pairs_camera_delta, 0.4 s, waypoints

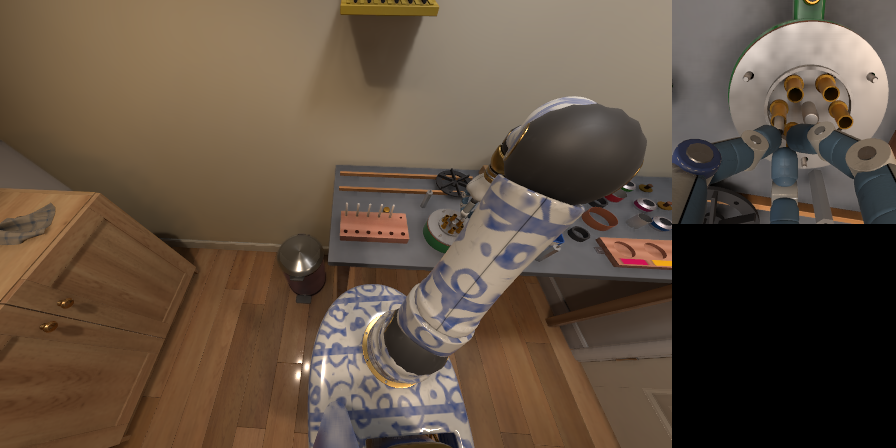R 400 -33 686, 0 56 83, -94 -29 19, 5, tips 0 -11 147, 10 5 147, -8 5 147. Base. Camera 671, 0 -56 -83

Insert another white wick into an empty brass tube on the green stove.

position x=-145 y=-37 z=+3 rotation rx=+0.2 ry=-2.2 rz=-3.5 grip=+13 thumb thumb_x=+0 thumb_y=-7 thumb_z=-1 index index_x=+5 index_y=+4 index_z=+0 middle middle_x=-7 middle_y=+4 middle_z=-1 | base forward=+0 left=+0 turn_left=+0.0
